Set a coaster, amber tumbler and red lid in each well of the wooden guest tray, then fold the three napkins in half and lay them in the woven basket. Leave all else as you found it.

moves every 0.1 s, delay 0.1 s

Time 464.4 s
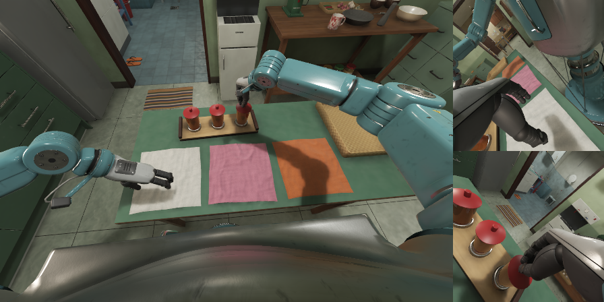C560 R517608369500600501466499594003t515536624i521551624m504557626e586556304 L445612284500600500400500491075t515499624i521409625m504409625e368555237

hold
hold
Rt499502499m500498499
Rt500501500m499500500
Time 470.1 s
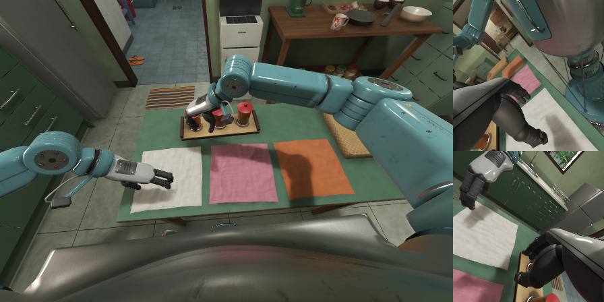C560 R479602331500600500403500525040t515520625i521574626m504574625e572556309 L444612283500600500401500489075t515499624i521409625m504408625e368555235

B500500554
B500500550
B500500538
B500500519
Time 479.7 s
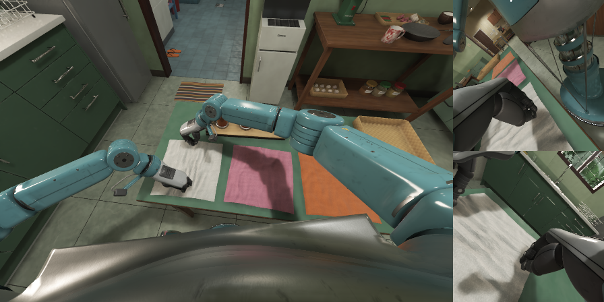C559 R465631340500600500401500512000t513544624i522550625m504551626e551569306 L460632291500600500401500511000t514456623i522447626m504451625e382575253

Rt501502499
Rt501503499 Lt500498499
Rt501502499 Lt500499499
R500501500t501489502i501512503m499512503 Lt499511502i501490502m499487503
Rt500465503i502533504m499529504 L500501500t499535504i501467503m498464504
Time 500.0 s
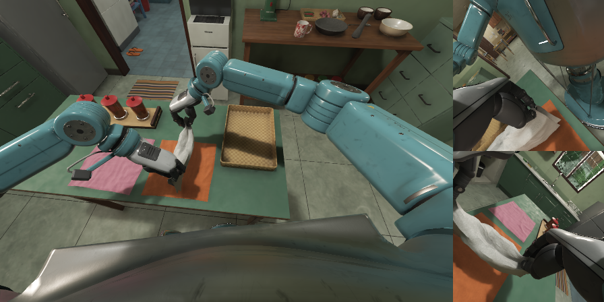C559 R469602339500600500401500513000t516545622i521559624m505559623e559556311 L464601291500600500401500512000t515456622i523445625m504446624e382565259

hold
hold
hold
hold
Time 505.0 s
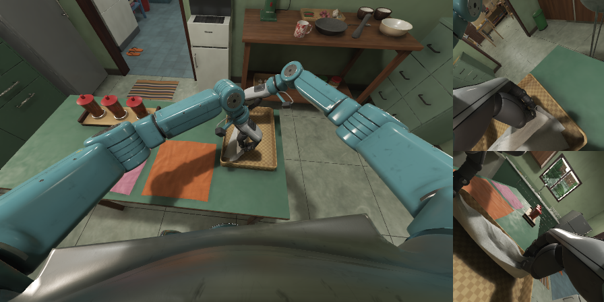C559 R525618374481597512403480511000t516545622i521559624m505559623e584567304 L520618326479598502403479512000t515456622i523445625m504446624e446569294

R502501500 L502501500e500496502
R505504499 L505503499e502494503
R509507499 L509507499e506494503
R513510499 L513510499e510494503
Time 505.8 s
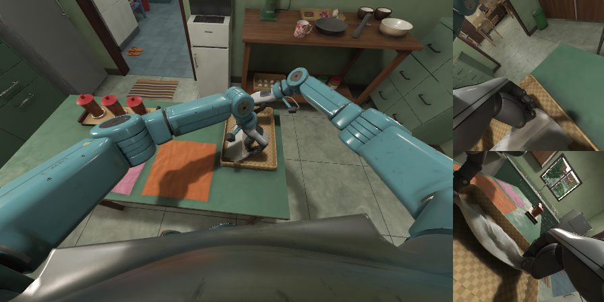C560 R532625374481597512403480509000t516545622i521559624m505559623e586569304 L527625325479598501403479511000t515456622i523445625m504446624e451565296

R512513499 L513513499
R511514499500500502500 L513514499501500501500
R511515499 L511515499501500501500
R510515499500500501500 L510515499500500502500
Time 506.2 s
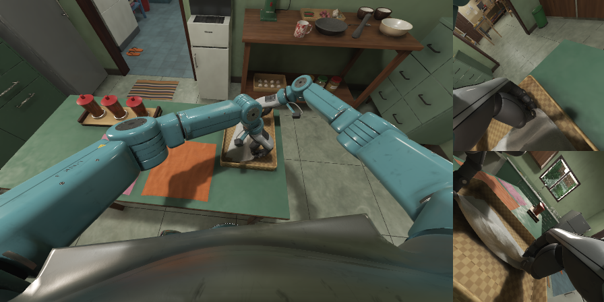C560 R537630374479597512403478509000t516545622i521559624m505559623e586571303 L532630325478597502403478511000t515456622i523445625m504446624e459565294

R508511499500500501500 L507511499
R505507499 L505507499
L502503500501500500500
R500501500
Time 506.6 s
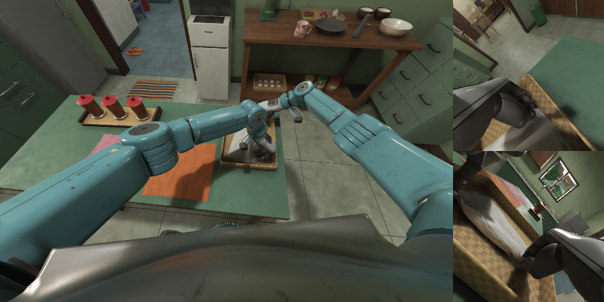C560 R540635373477597512403476509000t516545622i521559624m505559623e584572302 L535635325476597502404476511000t515456622i523445625m504446624e465567292

L500500500
hold
Ri499485494 Lt503482492
Rt501509496i499490497m500499500 Lt502490496i497509496m500501499
Rt499494501i500501500m499504501 Lt501506501i497497499m500493501
Rt499483503i500508501m499508502 Lt500517502i498489500m500488501
Rt499481503i500510501m499508502 Lt501519502i499488500m500488501
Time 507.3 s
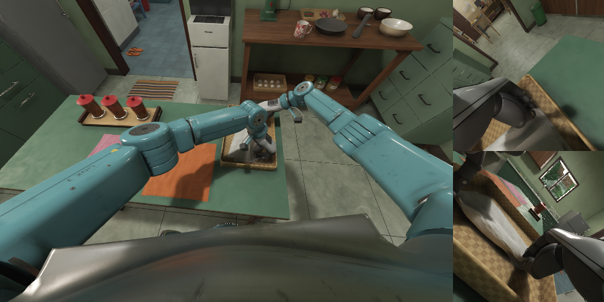C560 R540635373477597512403476509000t516544622i521558625m505560624e584572303 L535635325476597502404476511000t515456622i522444625m504444624e465567292

Rm500505501 Lt500515502m500492501
Rt500494500i500503500 Lt500506501
hold
hold
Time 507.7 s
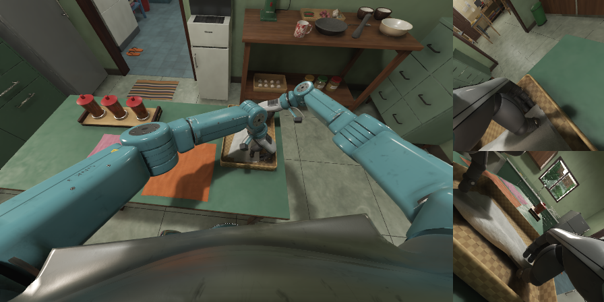C560 R540635373477597512403476509027t515526625i521568625m504567625e584572303 L535635325476597502404476511027t515474624i521433625m504432625e465567292

Lt500499500
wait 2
R500498500 L500498500
R501495500 L500495500
R502492500 L501491500
R503489499 L501489500
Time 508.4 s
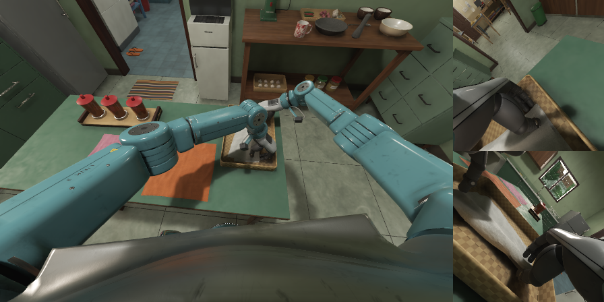C559 R541633373478597512403476511026t515526624i521567625m504567625e585571301 L535633324476597503404476512027t515474624i521432625m504432625e464566293

R504486499 L501486500
R504484500 L502484500
R504483500 L502484500
R504485500 L502485500
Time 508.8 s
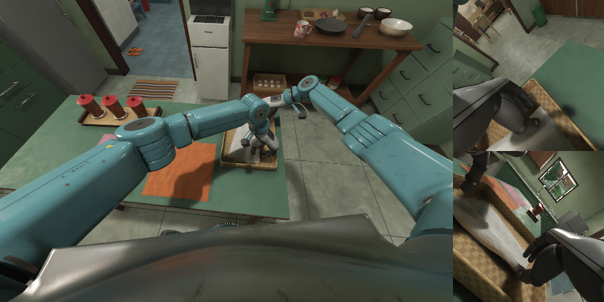C560 R542628373478597512403476509026t515526624i521567625m504567625e589571301 L536628325476597502404476511027t515474624i521432625m504432625e464564294

R504488500 L501488500
R502491500 L501490500
R501495500
hold
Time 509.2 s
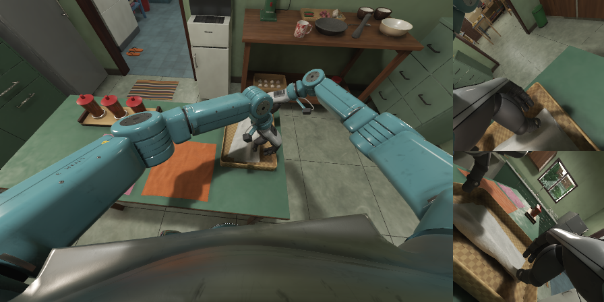C560 R543623373478597512403476509026t515526624i521567625m504567625e592569301 L536623325476597502404476511027t515474624i521432625m504432625e463562295

hold
hold
R498499499t500494500i500506500m500506500 L498499499t500506500i500494501m500494500
R496498498t500488500i500512500m500512500 L496498498t500512500i500489501m500489500
R493496497t500484500i500516500m500517500e504498500 L493496497t500517500i500484500m500484500
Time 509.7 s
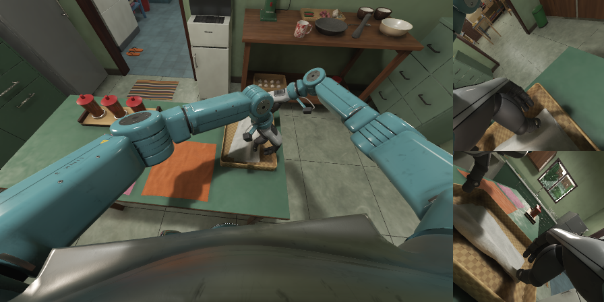C560 R543622373477597512403476509028t515525624i521568625m504568625e593569301 L536622324476597502404476511029t515474624i521431625m504431626e463562295

R489494496t500482500i500517500m500518500e505497499 L489495496t500518500i500483500m500483500e485496505
R485492494t500481500i500518500m500518500 L485493494t500518500i500482500m500482500
R481491492t500481500i500518500m500518500 L481491493500500499500t500518500i500482500m500482500
R477491490499499499500i500510501m500513500 L476491490499500498500t500514499i500491500m500487499
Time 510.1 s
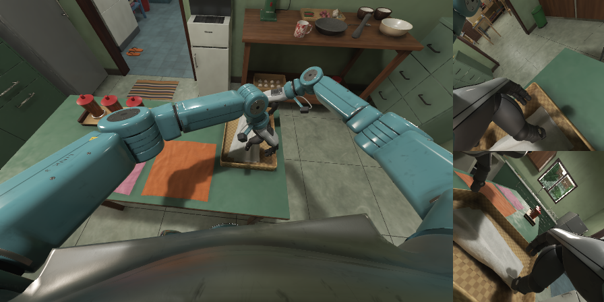C560 R538620371477597512403476509069t515505624i521589626m504589626e595569300 L532620323476597502404476511069t515495625i521411626m504411626e456561297

R472492489499499498500t500493500i500507500 L471492489499500498500t500508499i500494499
R467494487499500497500 L467495487499500498500m500497500
R464496486498500497500t500499500 L465497486499499497500
R463499485498500497500 L463499485499499496500
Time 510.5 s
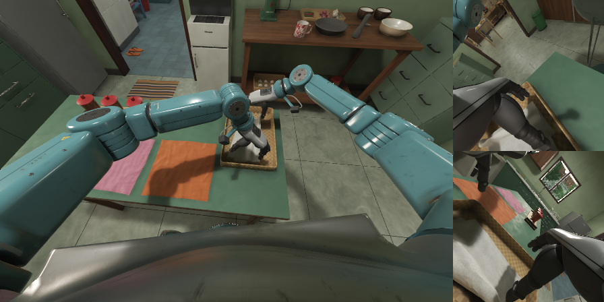C560 R529617367480597511403479509095t515492624i521601626m504602626e594569300 L522617319478598502403478511094t515508624i521400626m504399625e441562297

R462501485498499496500 L462501485499500496500
R463502485498499496500e484497509 L462503485499500496500e456503487
R463502485498500496500 L463502485499500496500
R463502485498500496500 L463502485499500496500
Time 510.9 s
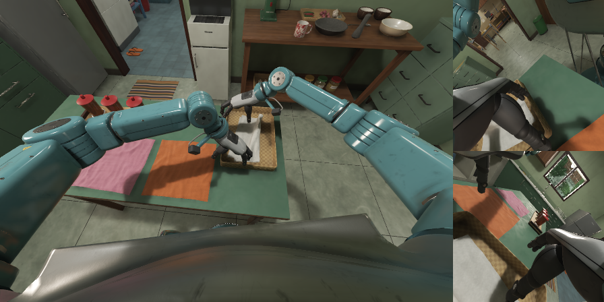C559 R512616359486599508402485510095t515491624i521601626m504602626e588568302 L504616311485599502402485511096t515509624i521398625m504398626e421564293

R462501485498500496500 L463502485499500496500
R463502485497500496500 L463502485499500496500
R463502485497499496500 L463502485499499496500
R463501486498499497500 L463503485499499496500
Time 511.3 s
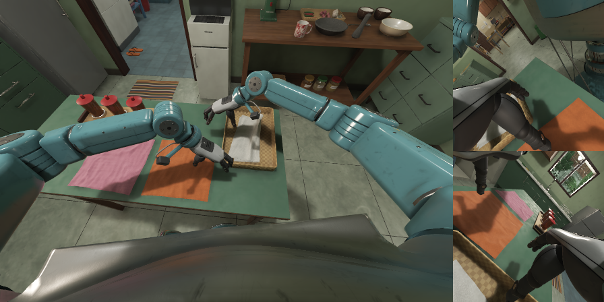C559 R496617353492600504401492511095t515491624i521601626m504602626e578567305 L489617304492600501401492511096t515509624i521398625m504398626e403564284

R463502486499500497500 L463503485500500496500
R463502485499500497500e470495504 L463502485500500497500
R463502485499500497500e469495503 L463502485499500497500
R464502486499500498500e469497501 L464503486
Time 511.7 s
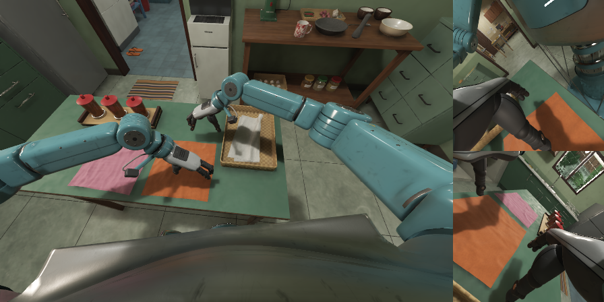C559 R481618347497600502401497510095t515491624i521601626m504602626e566566307 L473618298497600501401497511096t515509624i521398625m504398626e388563270

R467505486499500498500 L466505487500500499500
R472510489 L472510489
R478516491 L478516491
R486520494 L485521494499500500500
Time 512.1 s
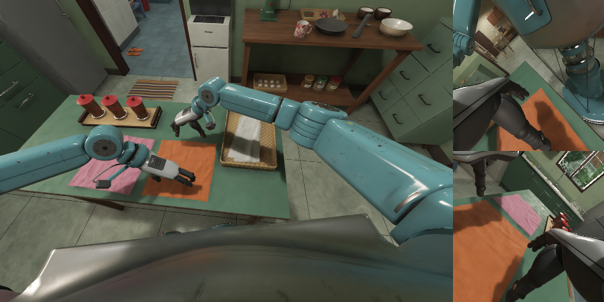C559 R467620341500600500401500510095t515491624i521601626m504602626e553566307 L459620292500600501401500510096t515509624i521398625m504398626e379559257

R492522496 L492522497
R497520499e493504496 L497520499
R499518500e496500499 L500517499
R500513500e497499500 L500514500
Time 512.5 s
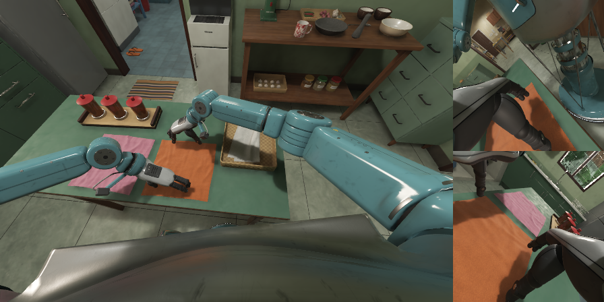C559 R462628339500600500401500510095t515491624i521601626m504602626e548569304 L455628291500600500401500510096t515509624i521398625m504398626e378561254

R500511499e497500499 L500511500
R500508500e498499500 L500508500
R500506500e498499501 L500506500
Re499499501
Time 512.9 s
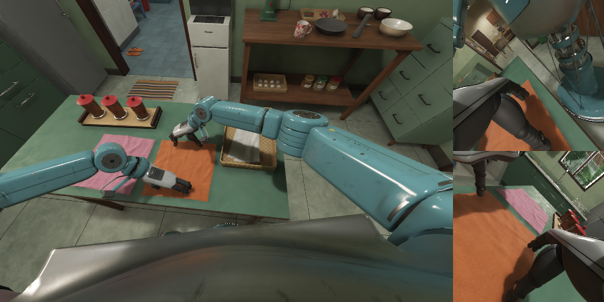C560 R462634339500600500400500509095t515491624i521601626m504602626e546569305 L455634290500600500400500509096t515509624i521398625m504398626e380563253

hold
hold
hold
R500502500 L500502500
R500505500 L500504500
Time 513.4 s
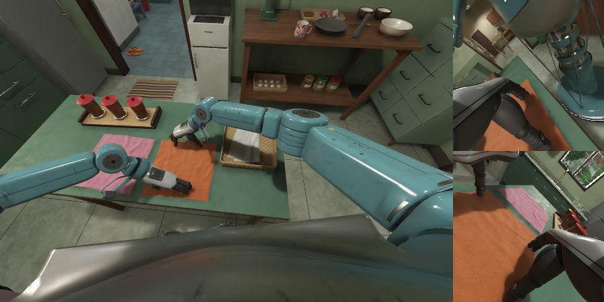C560 R462635339500600500400500509095t515491624i521601626m504602626e546569305 L455635290500600500400500509096t515509624i521398625m504398626e380563253

R500506500 L500505500
R500504500 L500504500
R500503500 L500503500
R500503500 L500503500
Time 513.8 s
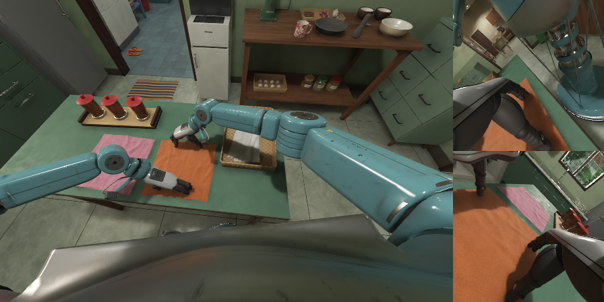C559 R462636339500600500401500510095t515491624i521601626m504602626e545569303 L455636291500600500401500510096t515509624i521398625m504398626e379564254

R500503500
R500503500 L500502500
L500502500
R500503500m500501500 L500502500
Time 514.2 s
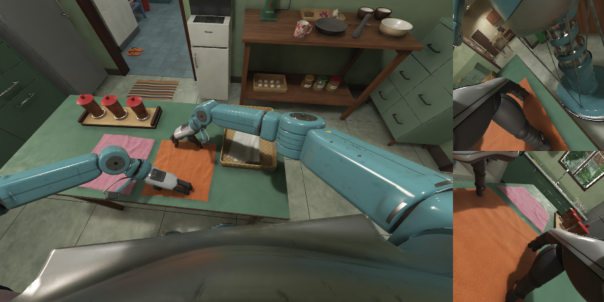C560 R462638339500600501400499509095t515491624i521601626m504602626e545570304 L455638290500600500400500509096t515509624i521398625m504398626e380565253

hold
Lm500499500
hold
Rt500506500i500498499m500495500 Lt500493500i500506500m500505500
Rt500512500i500493499m500489500 Lt500487500i500512500m500511500
Rt500512500i500493499m500488500 Lt500487500i500512500m500512500
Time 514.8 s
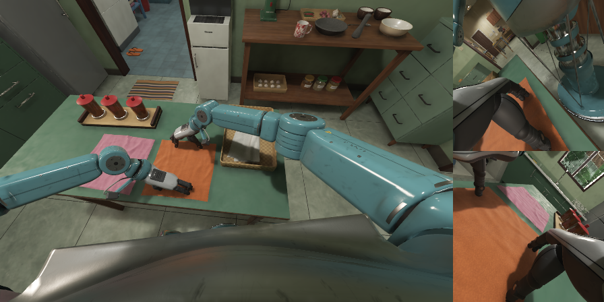C560 R462638339499600501400499509094t515492624i521600626m504601625e545570304 L455638290501600500400501509093t515507624i521400625m504399625e380565253

Rt500510500i500493499m500489500 L499502500t500495500i500505500m500512500
R502503500m500495500 Lt500496500i500503500m500505500
Ri500495500m500495500 Lm500505500
Ri500499500m500499500 L498503500t500494500i500502500m500501500
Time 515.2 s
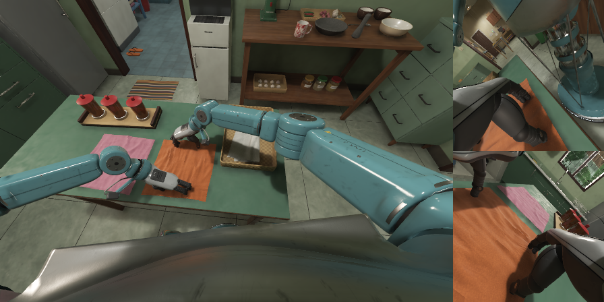C560 R462638339499600501400499509075t515502624i521592625m504593625e545570304 L456638290501600500400501509073t515497624i521411625m504407625e380565253

R501504500t500508500i500497500m500497500 Lt500491500i500504500m500503500
Rt500512500i500496500m500496500 Lt500488500i500506500m500504500
R501503500 Li500507500
Rt501512500i500496500m500494500 Lt501490500m500505500
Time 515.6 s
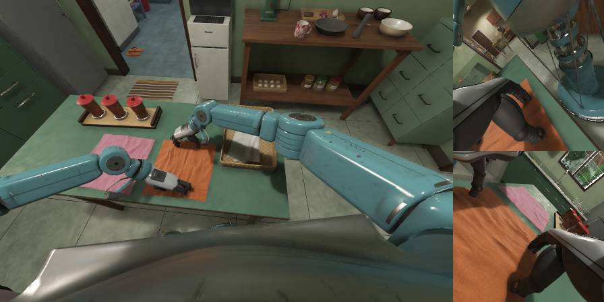C560 R462638339499600501400499509070t515505624i521587625m504593625e545570304 L455638291500600500400500509066t515491624i521413625m504407625e380565253

Rt501510500i500496500m500494500 Lt501494500
Rt500507500i500498500 Lt500496500
Rm500496500 Lt500497500m500502500
Rt500504500 Lt500498500i500503500
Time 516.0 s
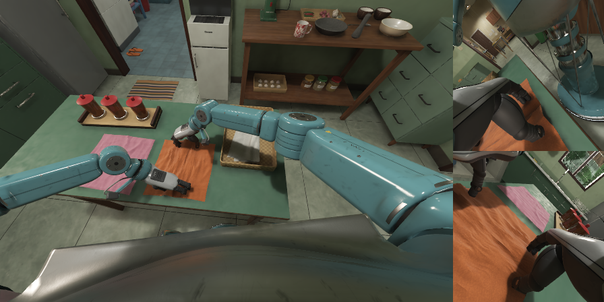C560 R462638339500600501400500509062t515510624i521585625m504589625e545570304 L455638290500600500400500509062t515489624i521414625m504410625e380565253

Rt500507500i500498500m500496500 Lt501495500i500505500m500503500
Rt501510500i500496500m500495500 L499502500t501491499i500507500m500504500
hold
Rt501510499i500496500m500495500 Lt500492499i500507500m500504500
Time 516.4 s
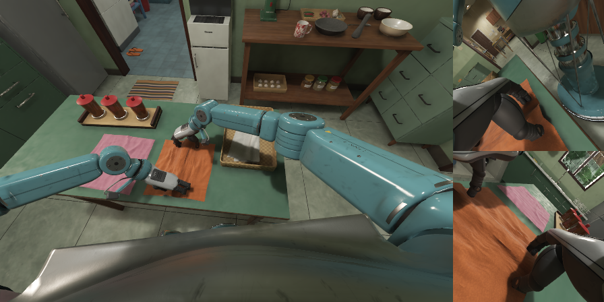C560 R462638339500600501400500509061t515510624i521584625m504588625e545570304 L455638290500600500400500509058t515487624i521416625m504412625e380565253

Rt500510499i500496500m500496500 Lt500494500i500508500m500504500
Rt500510499i500496500m500496500 Li500508500m500504500
Rt500508500i500495500m500495500 Lt500496500i500509499m500504500
Rt500507500i500495500m500495500 Lt500496499i500509499m500504500
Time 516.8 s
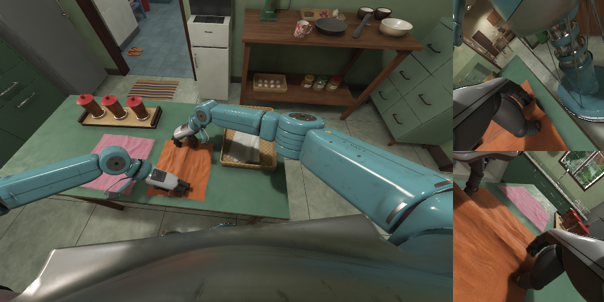C560 R462638339500600501400500509049t515518624i521580625m504584625e545570304 L456638290501600500400501509045t515478624i521420625m504418625e380565253

Rt500507499i500495499m500495500 Lt500495499i500508499m500504500
Rt500508499i500495499m500495500 Li500506500m500504500
Ri500495500 Lt500496500i500504500
Rt501507499i500496500m500495500 Lt500497500i500504500m500505500
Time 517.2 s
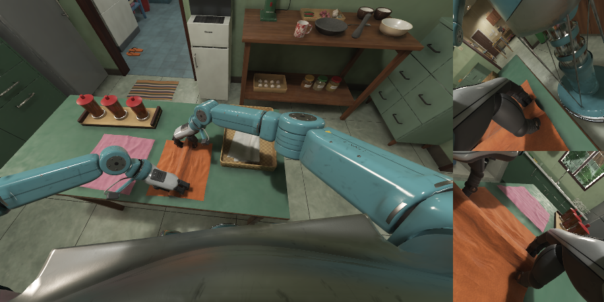C560 R462638339500600501400500509039t515523624i521575625m504579625e545570304 L456638290501600500400501509035t516473623i521428625m504420625e380565253

Ri500497500 Lt500497500m500504500
Rt500505499i500497499m500495499 Lt500497500i500505500m500504500
Rt500504500i500497500m500495500 Lt500497500i500506500m500503500
Rt500503500m500495500 Li500506499
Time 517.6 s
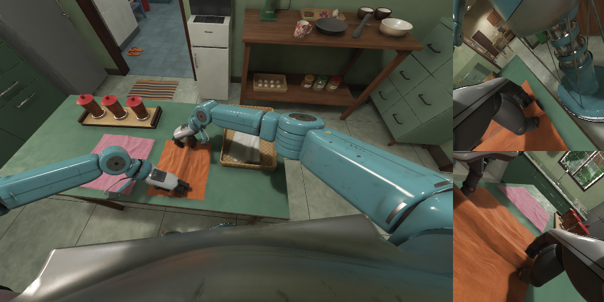C560 R462638339499600501400499509030t516529623i521571624m504577625e545570304 L456638290501600500400501509029t516470623i521428625m504425625e380565253

Rt499492502i500502501m500501501 Lt500500501i500505499m500502500
Rt500498501i500499500m500499500 Lt500502500
Rt500501500i500498500m500498500 Lt500502501i500502500
R502503500t500501500i500498500 Lt500503500
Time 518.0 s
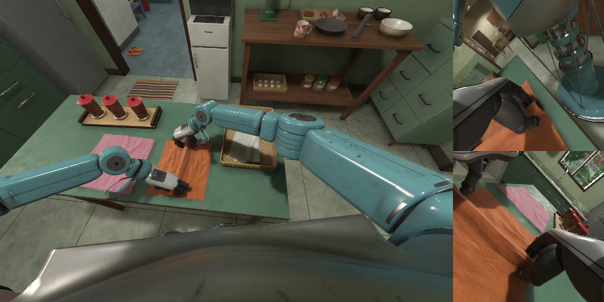C560 R462638339499600501400499509030t516529623i521570625m504577625e545570304 L456638290501600500400501509026t516469623i521430625m504427625e380565253

Rt500499500
Ri500501500 Lt500502500
Rm500498500 Li500501500
Rt500498501
Rt500499500 Li500502500
Rt500507499i500495499m500495500 Lt500492499i500507499m500503500
Rt501516495i500489497m500492498 Lt501483496i499513497m500506499
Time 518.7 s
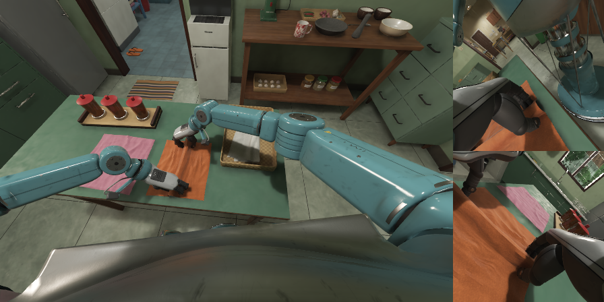C560 R462638339499600501400499509029t516529623i521569625m504577625e545570304 L456638290501600500400501509028t515472624i521430625m504428625e380565253

Rt502522493i500485496m500490498 Lt502477492i499517495m500508498
Rt502518494i500488497m500490498 Lt502481493i499515496m500507498
Rm500493499 L499502500i500509497m500506498
R501502500t501509497i499492498m500494499 Li500509497m500504499
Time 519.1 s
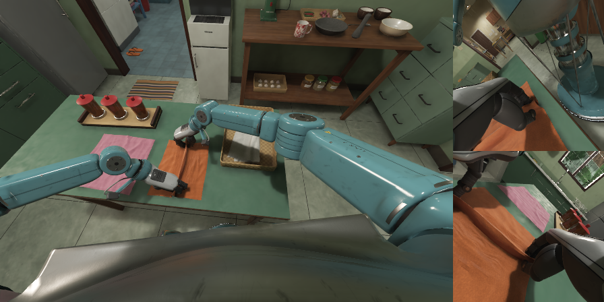C559 R462638339499600501401499510003t517545619i521559623m504568623e545570303 L455637291500600500401500510003t516456619i520442623m504435623e380564254

R501503500t501510496i499491497m500495499 Lt501490496i500510497m500504499
Rt501511496i499490497m500495499 Lt501489496
Rt501512495i500489496m500495499 Li500511496m500505499
R501502500m500495499 Lt501488495i500512496
Rt501513494i500488496m500496499 Lm500505499
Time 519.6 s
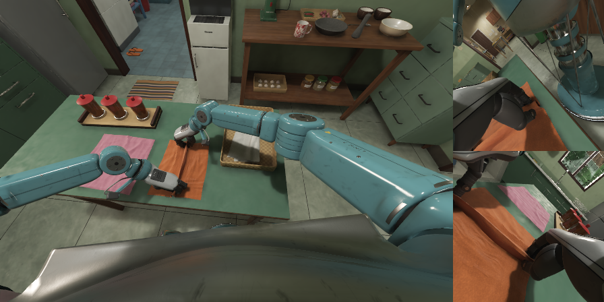C560 R462638339499600501400499509001t516545620i521559623m504563623e545570304 L455638291500600500400500509001t517455620i521442623m504437623e380565253

Lt501487495
Ri499487496m500498500 Li499512496m501505499
Li499513495
Rt501514494m500497500 Lt501486494m500506498
Ri499487495
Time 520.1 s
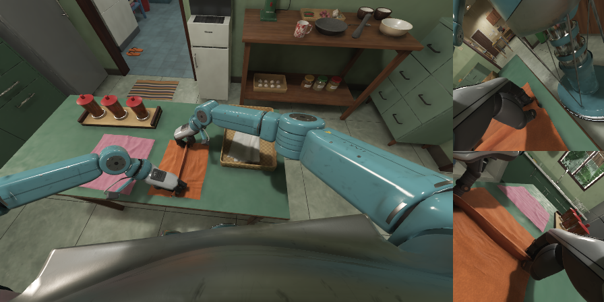C560 R462638339499600501400499509000t517545621i521558624m504560623e545570304 L455638291500600500400500509001t517456621i522442624m504438624e380565253

Rt501515493i499486495 Lt501485494i498514495
R500502500m501497499 L499502499
R500500500 L499500499m501506498
R501498499t501516493 L499498500i499515494m501506498
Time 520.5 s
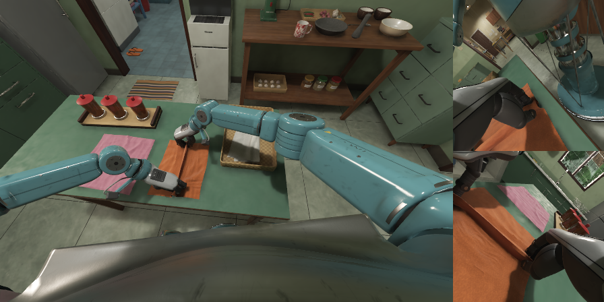C560 R462638339500600501400499509000t517545621i522558624m504559623e545570304 L455638290500600500400500509000t516455621i520442625m504438624e380565253

R501496500m500497499 L499496500t502484493m501506498
R500493500 L500494500m500506498
R499491500i498485494 L501492500i500516494
R500491500t501516493m500497499 L500491500
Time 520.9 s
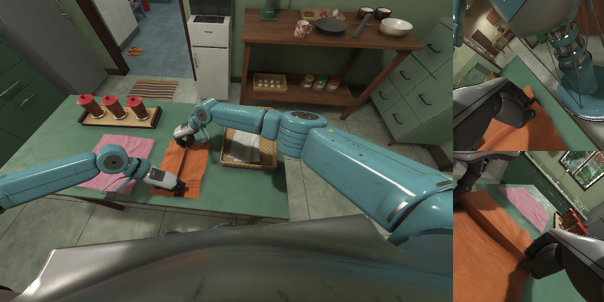C560 R462636339500600500400500509000t517546621i522558625m505559623e546570304 L455636290500600500400500509000t516455621i520442625m504440624e380564253

R500490501 L500490500
R500489500i499484494 L500489500t502483492
R500487500m500496499 L500488500i499516493m501506498
R500486500 L500486500
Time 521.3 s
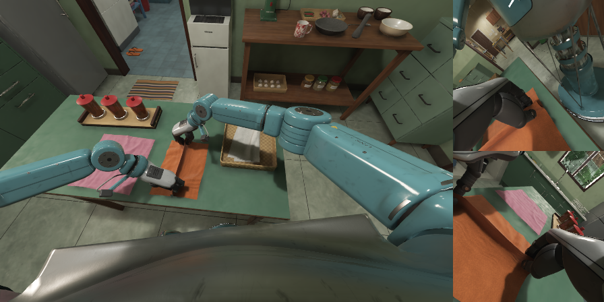C559 R462631339500600501401500510000t516546621i520559625m504559623e547567305 L455631291500600500401500510000t516456622i521442625m504441624e378562254

R500484500t502517492 L500484500
R500483500i500483493 L500483500
R500482501 L500482500i500517493
R500482500 L500482500
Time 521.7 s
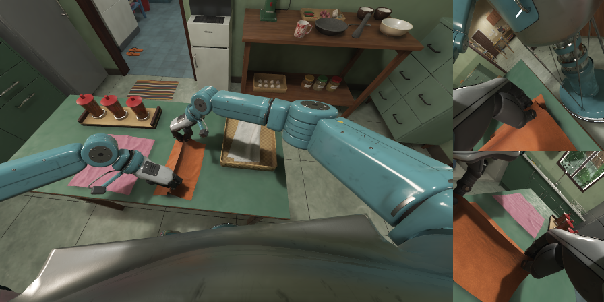C559 R462624339500600501401500510000t516546622i521558625m504558623e549564307 L455624291500600500401500510000t516456622i520442625m505441624e377559254

R500481500t502517492 L500482499
R500482500 L500482500
R500481500e503488505 L500481500
R500482501e503488505 L500481500t502482492
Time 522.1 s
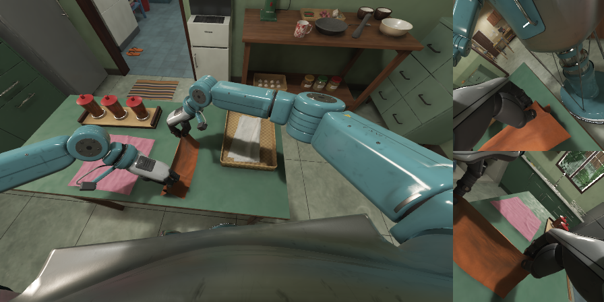C560 R462617339500600501400500509000t516546621i522558625m504558623e551561309 L455617290500600500400500509000t516456622i521442625m505441624e377557252

R500482501e503489504 L500482499
R500482500 L500483499
R500482500 L500483500
R500485500 L500485500
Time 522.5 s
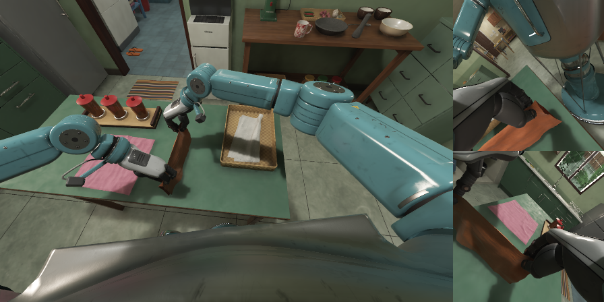C559 R462609339500600501401500510000t516546621i522558625m504558623e552556310 L455609291500600500401500510000t516456622i521442625m505441624e375553253

R500487500 L500487500
R500490500 L500490500
R500493500 L500493500
hold
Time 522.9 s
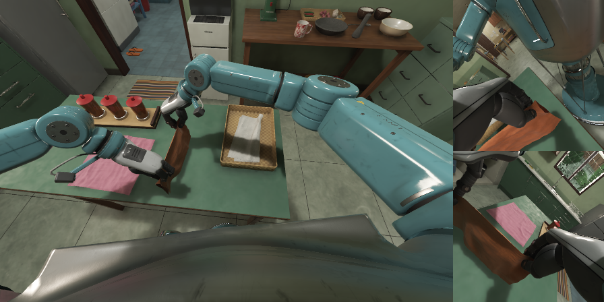C559 R462603339500600501401500510000t516546621i522558625m504558623e552553311 L455603291500600500401500510000t516455622i521442625m505441624e375551254

L500499500
hold
hold
hold
